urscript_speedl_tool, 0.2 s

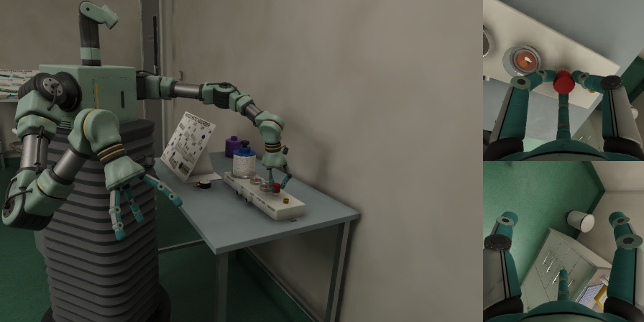R -207 358 693, 49 85 -19, 44 -44 -78, 142, tips 0 -82 147, 71 41 147, -71 41 147. L 154 455 1182, 15 99 8, 98 -13 -12, 28, tips 0 23 145, 19 -10 146, -19 -11 145. Base. Camera 547, 1 29 96, 100 -5 0

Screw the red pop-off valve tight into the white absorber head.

speedl(in_tool([0.000, 0.000, 0.000, 0.00, 0.00, 0.00]), a=5) # right
rq_move(0) # right
set_thumb([0.000, 0.000, 0.000]) # right
set_index([0.000, 0.000, 0.000]) # right
set_middle([0.000, 0.000, 0.000]) # right
speedl(in_tool([0.003, -0.003, -0.002, -0.01, -0.01, 2.03]), a=5) # left
rq_move(231) # left
set_thumb([0.000, 0.000, 0.000]) # left
set_index([0.000, 0.000, 0.000]) # left
set_middle([0.000, 0.000, 0.000]) # left
set_base([0.000, 0.000, 0.00])
